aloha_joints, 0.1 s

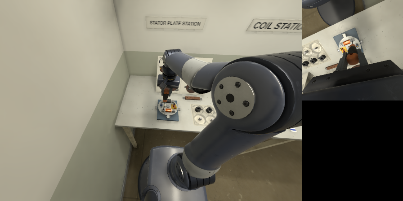R joints -17 15 92 0 73 -160, 418 111 1078, -1 0 -100, 6 100 0, 31. Torso joints 513. Base. Head 6 53. Camera 15 161 1531, 60 6 -79, 10 -100 0
[-0.295, 0.258, 1.609, 0.007, 1.283, -2.784, 0.28, 0.513, 0.000, 0.000, 0.000, 0.098, 0.918]

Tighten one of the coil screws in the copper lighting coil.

[-0.294, 0.260, 1.614, 0.011, 1.272, -2.308, 0.00, 0.513, 0.000, 0.000, 0.000, 0.097, 0.918]
